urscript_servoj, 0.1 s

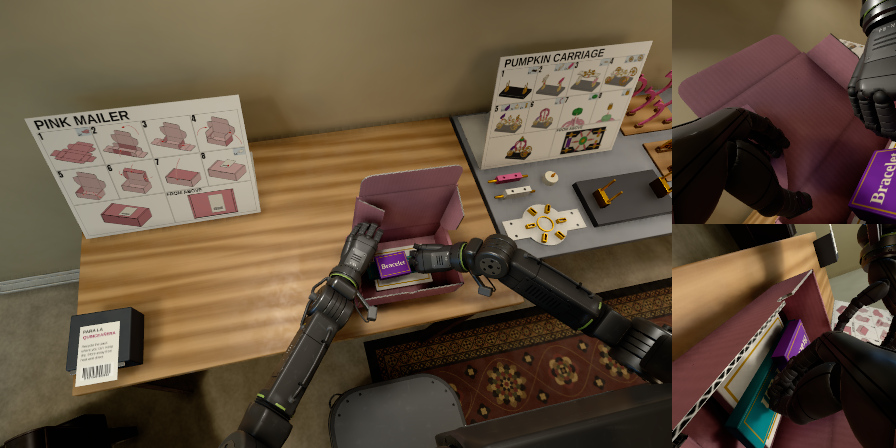R joints 12 26 -43 97 45 -47 -63, 443 -28 45, 43 0 -90, 2 100 0, 0, tips 10 31 104, 18 37 103, 4 41 105, -10 42 102, -23 43 92. L joints 5 35 -40 102 10 -6 19, 482 92 114, 51 -40 -76, -60 47 -65, 48, tips 13 -9 105, 18 -71 105, 3 -69 105, -11 -69 102, -23 -72 92. Torso joints 809. Base. Camera 176 286 925, 41 -14 -90, -20 -98 6
servoj([0.2163, 0.4516, -0.7487, 1.6969, 0.7925, -0.8168, -1.1024]) # right
rq_move(255) # right
set_thumb([0.010, 0.031, 0.104]) # right
set_index([0.018, 0.037, 0.103]) # right
set_middle([0.004, 0.041, 0.105]) # right
set_ring([-0.010, 0.042, 0.102]) # right
set_little([-0.023, 0.043, 0.092]) # right
servoj([0.0838, 0.6074, -0.7006, 1.7784, 0.1759, -0.1133, 0.3313]) # left
rq_move(103) # left
set_thumb([0.013, -0.009, 0.105]) # left
set_index([0.018, -0.071, 0.105]) # left
set_middle([0.003, -0.069, 0.105]) # left
set_ring([-0.011, -0.069, 0.102]) # left
set_little([-0.023, -0.072, 0.092]) # left
set_torso([0.809])
set_base([0.000, 0.000, 0.0000])

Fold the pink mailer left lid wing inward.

servoj([0.2137, 0.4512, -0.7529, 1.6693, 0.8022, -0.8004, -1.1204]) # right
rq_move(254) # right
set_thumb([0.011, 0.035, 0.103]) # right
set_index([0.019, 0.042, 0.105]) # right
servoj([0.0466, 0.4352, -0.5908, 1.7354, 0.0959, -0.2042, 0.2871]) # left
rq_move(100) # left
set_index([0.018, -0.070, 0.105]) # left
set_middle([0.003, -0.071, 0.105]) # left
set_ring([-0.011, -0.070, 0.102]) # left
set_base([0.000, 0.000, 0.0003])
